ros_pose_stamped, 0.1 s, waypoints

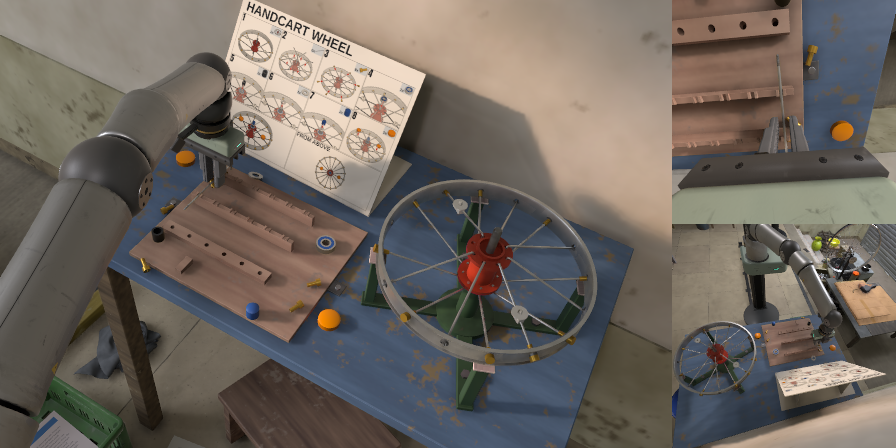R 731 220 33, 0 0 -100, 1 100 0, 14. Camera 37 -334 916, 61 26 -75, 48 -87 9
pose: {position: {x: 0.7308, y: 0.2198, z: 0.0334}, orientation: {x: -0.003, y: -1.000, z: 0.000, w: 0.001}}
gripper: {position: 0.0144}

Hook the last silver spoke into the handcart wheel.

pose: {position: {x: 0.7312, y: 0.2195, z: 0.0318}, orientation: {x: -0.003, y: -1.000, z: 0.000, w: -0.003}}
